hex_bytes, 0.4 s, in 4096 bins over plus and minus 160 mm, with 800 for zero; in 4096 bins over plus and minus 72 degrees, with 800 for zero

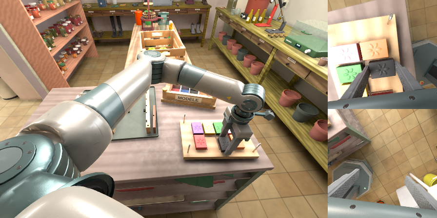R 524 395 17, 0 100 0, 83 0 -56, 128. L 261 546 335, -1 100 0, 1 0 -100, 69. Base. Head 34 45. Camera 1426, 0 71 71, 100 0 0

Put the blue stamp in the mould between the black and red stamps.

8008008008008008000008078127848A47FC7FF754800800800800800
